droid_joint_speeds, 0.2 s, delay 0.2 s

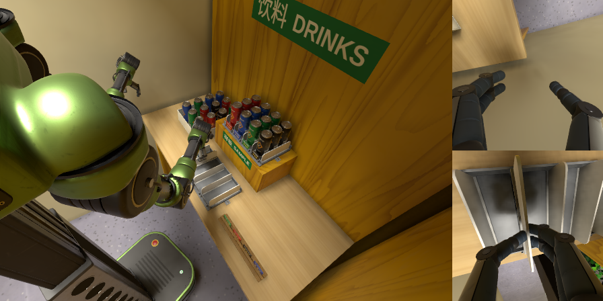R joints -29 20 70 20 -69 133, 531 49 91, -6 -21 -98, -30 -93 21, 0, tips 0 -8 143, 12 6 145, -12 6 145. L joints 34 26 79 -41 -103 -73, 515 601 212, 19 18 -97, -82 58 -5, 72, tips 0 45 146, 12 -44 146, -12 -44 147. Torso joints 813. Base. Camera 45 -471 1010, 52 38 -77, 65 -76 6

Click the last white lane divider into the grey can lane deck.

[0.00, 0.04, -0.20, 0.03, 0.15, -0.06, 1.00, 0.000, 0.000, 0.000, 0.000, 0.000, 0.000, 0.000, 0.000, 0.000, 0.00, 0.00, 0.00, 0.00, 0.00, 0.00, 0.42, 0.000, 0.000, 0.000, 0.000, 0.000, 0.000, 0.000, 0.000, 0.000, 0.000, 0.000, 0.000, 0.00]
